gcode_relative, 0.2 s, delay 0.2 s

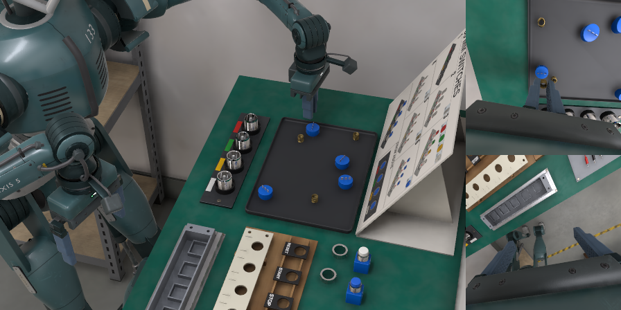R 379 -243 241, 0 0 -100, 0 -100 0, 110. L 426 382 76, 2 1 -100, 14 -99 -1, 13. Base. Camera 1076 -783 1195, -44 58 -68, 82 57 -4

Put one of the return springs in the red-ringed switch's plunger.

T2 G91 G1 X-37.9 Y-17.7 Z0.0 A0.0 B0.0 C0.0 S12.0
